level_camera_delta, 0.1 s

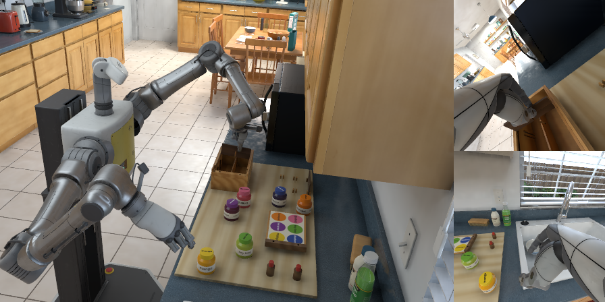R -79 683 854, 31 86 40, 79 0 -61, 31, tips 13 18 134, 17 83 135, 7 47 81, -11 43 72. L 96 767 1563, -5 99 11, -15 10 -98, 0, tips 18 -45 133, 18 -58 135, 7 -48 68, -11 -46 60. Base. Camera 907, 3 45 89, 100 -6 0

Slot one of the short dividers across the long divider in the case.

R500500500500500500499t500500500i500500500m500499500r500500500 L497511501499500496501t504465481i507536478m500500500r500500500 B500500500
